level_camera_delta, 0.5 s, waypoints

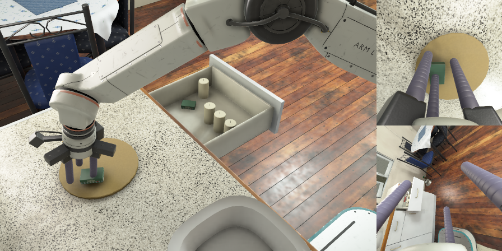R 740 488 1239, -79 45 41, 45 -3 90, 116. L -268 629 514, -21 98 5, -33 -12 94, 45. Camera 826, -1 68 73, 100 2 0

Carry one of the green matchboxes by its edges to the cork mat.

R500500500500500500500 L500506500500500500513
